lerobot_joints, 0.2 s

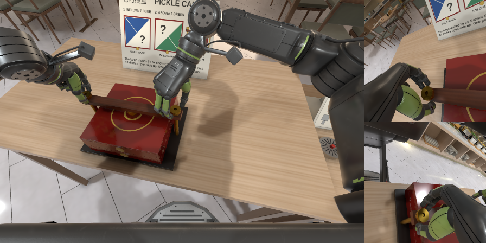R joints 91 21 -82 91 123 -80 -61, 382 20 156, 0 -1 -100, -66 75 -1, 34, tips 15 22 124, 23 71 125, 6 71 126, -10 40 66, -21 39 59. L joints 119 69 -114 128 64 -79 83, 438 295 154, 0 -3 -100, -93 -36 1, 35, tips 15 -22 124, 24 -72 126, 6 -71 125, -10 -41 66, -21 -39 59. Torso joints 367. Base. Head 0 55. Camera 94 2 505, 57 0 -82, 0 -100 0
{"right_j1.pos": 90.8, "right_j2.pos": 21.1, "right_j3.pos": -82.3, "right_j4.pos": 91.3, "right_j5.pos": 122.7, "right_j6.pos": -79.9, "right_j7.pos": -61.4, "right_grip.pos": 36, "right_thumb_x.pos": 14.8, "right_thumb_y.pos": 22.0, "right_thumb_z.pos": 124.4, "right_index_x.pos": 23.4, "right_index_y.pos": 71.3, "right_index_z.pos": 125.2, "right_middle_x.pos": 5.8, "right_middle_y.pos": 71.5, "right_middle_z.pos": 125.6, "right_ring_x.pos": -9.9, "right_ring_y.pos": 39.9, "right_ring_z.pos": 66.2, "right_little_x.pos": -21.2, "right_little_y.pos": 39.0, "right_little_z.pos": 59.4, "left_j1.pos": 119.5, "left_j2.pos": 69.3, "left_j3.pos": -113.6, "left_j4.pos": 128.5, "left_j5.pos": 64.5, "left_j6.pos": -79.3, "left_j7.pos": 82.6, "left_grip.pos": 36, "left_thumb_x.pos": 15.1, "left_thumb_y.pos": -21.8, "left_thumb_z.pos": 124.0, "left_index_x.pos": 24.1, "left_index_y.pos": -71.5, "left_index_z.pos": 125.6, "left_middle_x.pos": 5.9, "left_middle_y.pos": -71.3, "left_middle_z.pos": 125.2, "left_ring_x.pos": -9.9, "left_ring_y.pos": -40.5, "left_ring_z.pos": 65.9, "left_little_x.pos": -21.5, "left_little_y.pos": -38.9, "left_little_z.pos": 59.4, "t1.pos": 367.2, "forward.pos": 0.0, "left.pos": 0.0, "turn_left.pos": 0.0, "pan.pos": 0.0, "tilt.pos": 55.0}

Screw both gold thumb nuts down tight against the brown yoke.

{"right_j1.pos": 91.7, "right_j2.pos": 12.3, "right_j3.pos": -83.5, "right_j4.pos": 80.3, "right_j5.pos": 127.0, "right_j6.pos": -95.6, "right_j7.pos": -85.0, "right_grip.pos": 36, "right_thumb_x.pos": 15.0, "right_thumb_y.pos": 21.7, "right_thumb_z.pos": 124.4, "right_index_x.pos": 23.4, "right_index_y.pos": 71.3, "right_index_z.pos": 125.1, "right_middle_x.pos": 5.8, "right_middle_y.pos": 71.5, "right_middle_z.pos": 125.5, "right_ring_x.pos": -10.0, "right_ring_y.pos": 40.0, "right_ring_z.pos": 65.9, "right_little_x.pos": -21.4, "right_little_y.pos": 39.4, "right_little_z.pos": 59.1, "left_j1.pos": 118.2, "left_j2.pos": 58.6, "left_j3.pos": -113.4, "left_j4.pos": 125.1, "left_j5.pos": 68.1, "left_j6.pos": -95.1, "left_j7.pos": 110.7, "left_grip.pos": 36, "left_thumb_x.pos": 15.0, "left_thumb_y.pos": -21.8, "left_thumb_z.pos": 123.8, "left_index_x.pos": 24.1, "left_index_y.pos": -72.4, "left_index_z.pos": 125.6, "left_middle_x.pos": 5.9, "left_middle_y.pos": -71.1, "left_middle_z.pos": 125.1, "left_ring_x.pos": -10.0, "left_ring_y.pos": -40.6, "left_ring_z.pos": 65.9, "left_little_x.pos": -21.1, "left_little_y.pos": -39.4, "left_little_z.pos": 59.1, "t1.pos": 367.1, "forward.pos": 0.0, "left.pos": 0.0, "turn_left.pos": 0.0, "pan.pos": 0.0, "tilt.pos": 55.0}
